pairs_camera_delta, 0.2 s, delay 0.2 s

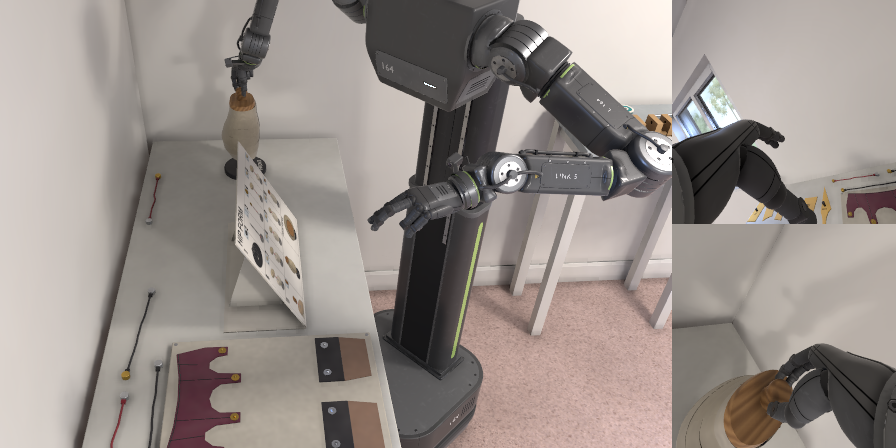R -277 -392 1905, -4 80 60, -46 -55 70, 25, tips 12 21 104, 20 58 105, 4 59 105, -8 34 48, -18 34 44. L 96 6 1090, -63 68 38, 65 19 74, 81, tips 13 10 103, 20 -89 104, 5 -89 105, -8 -33 56, -18 -33 50. Base. Camera 1124, 4 -80 -60

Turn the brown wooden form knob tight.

R: position x=+1 y=+3 z=-1 rotation rx=-2.4 ry=+43.5 rz=+32.8 grip=-15 thumb thumb_x=+5 thumb_y=+31 thumb_z=-13 index index_x=-2 index_y=-17 index_z=-5 middle middle_x=+0 middle_y=-15 middle_z=-6 ring ring_x=+0 ring_y=+0 ring_z=+0 little little_x=+0 little_y=+0 little_z=+0 | L: position x=-1 y=+0 z=+0 rotation rx=+0.1 ry=+0.0 rz=+0.0 thumb thumb_x=+0 thumb_y=+0 thumb_z=+0 index index_x=+0 index_y=+0 index_z=+0 middle middle_x=+0 middle_y=+0 middle_z=+0 ring ring_x=+0 ring_y=+0 ring_z=-1 little little_x=+0 little_y=+0 little_z=+0 | base forward=+0 left=+0 turn_left=+0.0
